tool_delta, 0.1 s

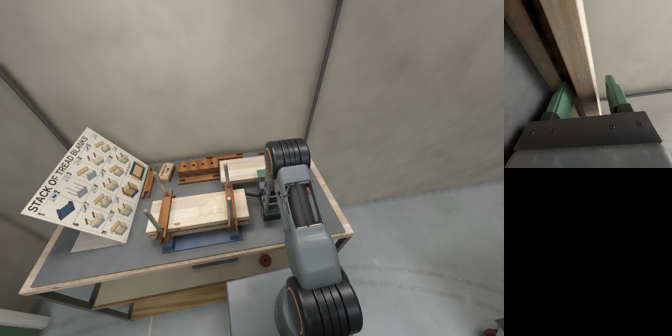R 42 654 582, -17 0 98, 1 -100 0, 54. Base. Head -12 46. Camera 727, 0 72 70, 100 0 0

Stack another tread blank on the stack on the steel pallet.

R500500500500500500460 E500500
